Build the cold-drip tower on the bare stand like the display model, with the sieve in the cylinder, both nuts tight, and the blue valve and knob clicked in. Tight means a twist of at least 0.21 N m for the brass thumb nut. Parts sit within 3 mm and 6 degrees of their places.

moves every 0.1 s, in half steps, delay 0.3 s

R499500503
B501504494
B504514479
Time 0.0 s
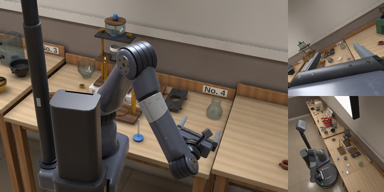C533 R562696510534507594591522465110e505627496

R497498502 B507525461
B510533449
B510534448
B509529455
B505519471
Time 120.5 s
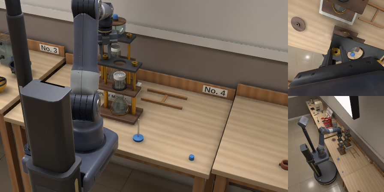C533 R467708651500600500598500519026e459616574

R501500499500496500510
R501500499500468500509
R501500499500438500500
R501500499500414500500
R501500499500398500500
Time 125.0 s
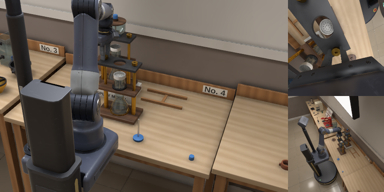C533 R467709651500600500438500422026e459615574

R501498501500610500500
R503498500500610500500
R503498500500608500500
R503498500500608500500
R503498500500608500500
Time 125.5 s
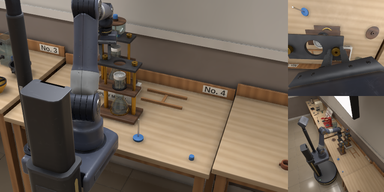C533 R467709651501600499401501512026e459616574

R503500500500610500500
R503500500501610499500
R503500500501608499500
R501500499500610500500
R501500499500610500500
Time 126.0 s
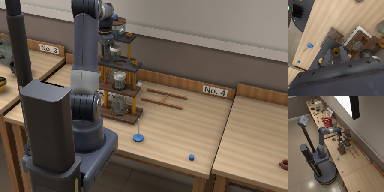C533 R467709651500600499458501591026e459616574

R501500499500608500500
R501500499500608500500
R501500499500610500500
R501500499500608500500
R501500499500596500500
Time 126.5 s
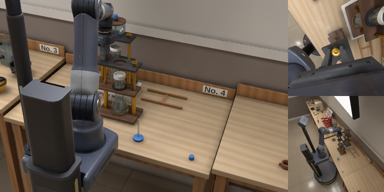C533 R467709651500600500555500584026e459616574

R501500499500578500500
R501500499500546500500
R501500499500516500500
hold
hold
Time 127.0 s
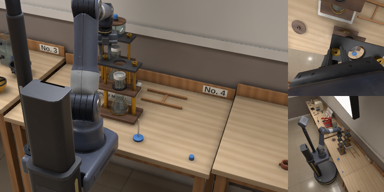C533 R467709651500600500599500514026e459616574

R501500499500470500510
R501500499500436500509
R501498499500414500500
R500498497500400500500
R500498497500396500500
